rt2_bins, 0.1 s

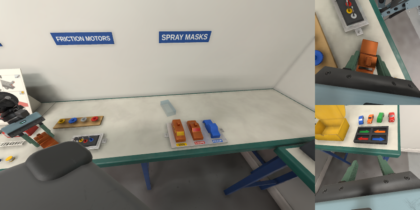R 150 -632 107, 62 -42 -67, -57 -82 -1, 58. L 177 635 38, 0 -53 -85, -100 -1 0, 47. Base. Head 30 40. Camera 203 43 477, 66 38 -64, 49 -87 0

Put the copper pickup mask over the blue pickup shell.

0 128 128 128 128 128 128 121 129 127 145 128 128 131 158 128 128 128 128 128
